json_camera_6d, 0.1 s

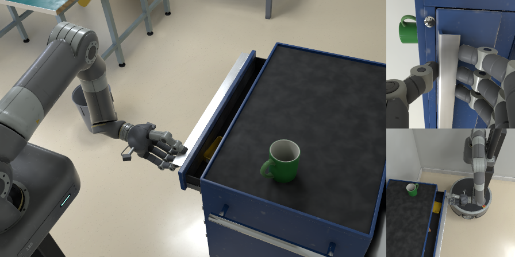R -43 79 1303, 90 35 -26, -2 64 77, 19, tips 0 -26 180, 30 16 173, 0 16 173, -30 16 173. Camera 1062, -9 -68 -73
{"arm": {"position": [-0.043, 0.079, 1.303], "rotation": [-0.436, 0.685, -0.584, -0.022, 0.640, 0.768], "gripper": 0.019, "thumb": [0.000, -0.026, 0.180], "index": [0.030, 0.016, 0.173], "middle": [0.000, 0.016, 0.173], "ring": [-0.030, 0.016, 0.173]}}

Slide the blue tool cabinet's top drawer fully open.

{"arm": {"position": [-0.090, 0.065, 1.320], "rotation": [-0.435, 0.685, -0.585, -0.059, 0.626, 0.777], "gripper": 0.004, "thumb": [0.000, -0.004, 0.173], "index": [0.030, 0.003, 0.167], "middle": [0.000, 0.003, 0.167], "ring": [-0.030, 0.003, 0.167]}}
